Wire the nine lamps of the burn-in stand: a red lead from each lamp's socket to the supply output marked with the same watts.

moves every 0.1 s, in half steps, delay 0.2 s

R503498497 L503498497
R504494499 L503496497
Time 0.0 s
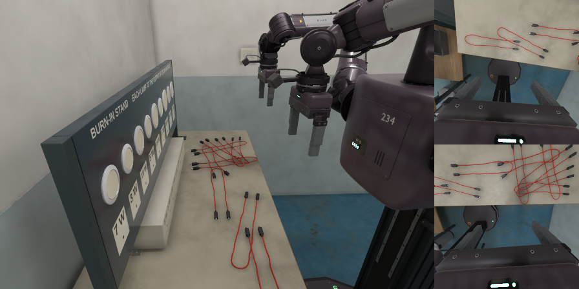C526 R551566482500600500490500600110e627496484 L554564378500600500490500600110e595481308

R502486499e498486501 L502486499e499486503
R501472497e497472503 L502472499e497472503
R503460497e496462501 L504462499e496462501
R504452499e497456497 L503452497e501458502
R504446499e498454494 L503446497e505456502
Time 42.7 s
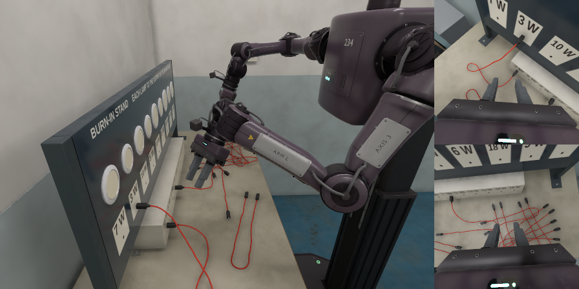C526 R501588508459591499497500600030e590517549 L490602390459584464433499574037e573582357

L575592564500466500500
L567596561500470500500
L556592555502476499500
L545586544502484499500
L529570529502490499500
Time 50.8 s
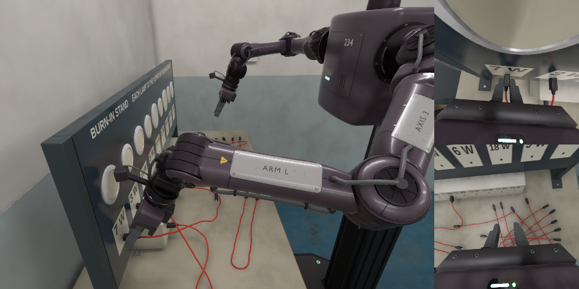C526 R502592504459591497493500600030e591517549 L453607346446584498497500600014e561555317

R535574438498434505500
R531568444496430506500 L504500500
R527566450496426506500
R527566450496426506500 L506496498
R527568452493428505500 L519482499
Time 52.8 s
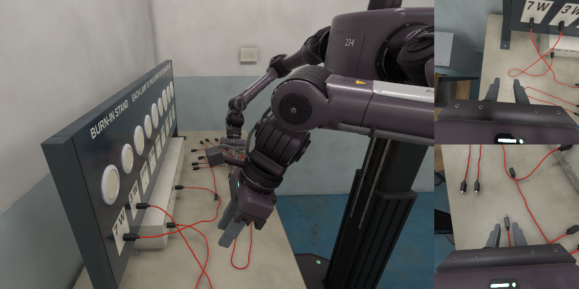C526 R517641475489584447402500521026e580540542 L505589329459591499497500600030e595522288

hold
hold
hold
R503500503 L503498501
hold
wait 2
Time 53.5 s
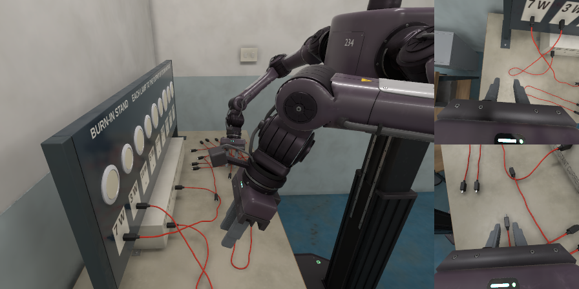C526 R517641476489584447402500521026e580539542 L506589329459591499497500600030e595522288

R500506494500498500500
R497514488501496502500
R496524486501496502500
R497528488500496500500
R501526491
R500520496
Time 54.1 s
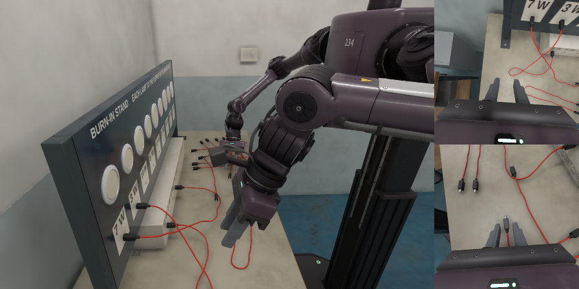C526 R516645473490584447402500518026e577543539 L506589329459591499497500600030e595522288

R502512499
R502506499
hold
L503500501
hold
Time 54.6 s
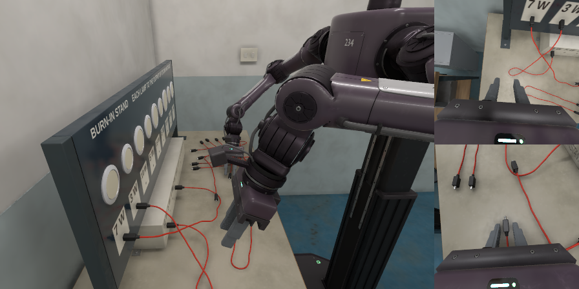C526 R516649472491584447402500517026e576546538 L506589329459591499497500600030e595522288

hold
R502498499498498501474
hold
R503498501500500500500
hold
hold
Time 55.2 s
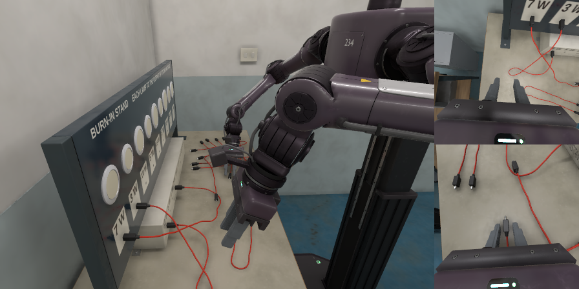C526 R516649472491584446401500517013e576546538 L506589329459591499497500600030e595522288

hold
R500496500
R499482498500502500500
R493462494500508500500
R477438475500522500500e500478511
R456422453500538500500
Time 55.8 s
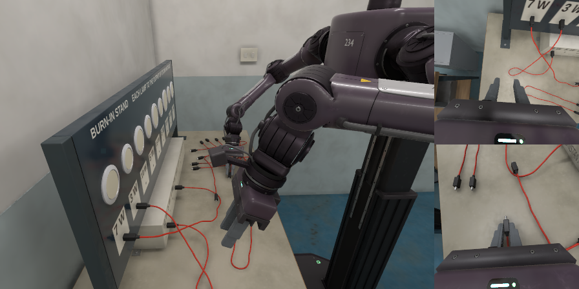C526 R515645472489584446402500520012e577544539 L506589329459591499497500600030e595522288

R439422437500552500500 L502498499
R428430426500560500500
R422436422500564500500
R418440424500566500500
R415442423500566500500
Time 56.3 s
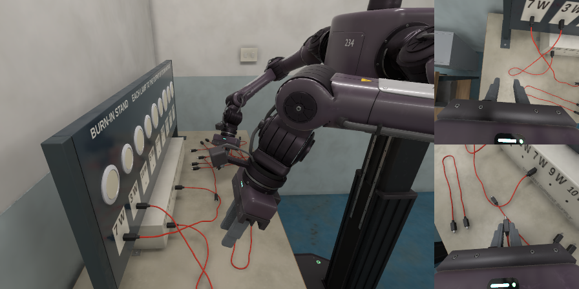C526 R498626455466584458423500564012e572546536 L506589329459591499497500600030e595522288

R414446423501566502500
R413450426501566502500
R412452429500562500500e412524374
R417460437500554500500
R426470449500544500500
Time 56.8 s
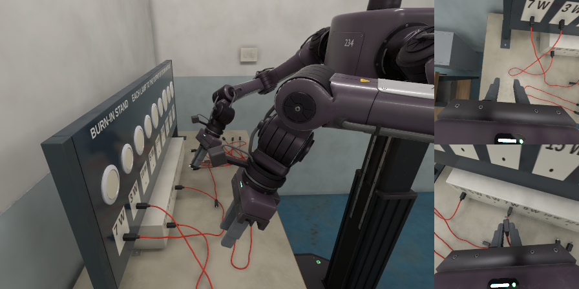C526 R473611434447584486474500597012e551556510 L505589329459591499497500600030e595522288

R446482470500526500500
R465490489500512500500
R480496500
R491498504501502502500
R497500503
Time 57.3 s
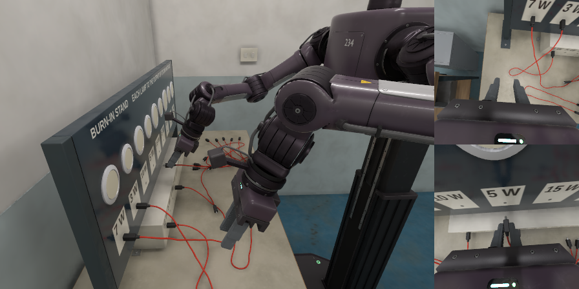C526 R459607426446584498497500600012e541555492 L506589329459591499497500600030e595522288

hold
hold
hold
hold
hold
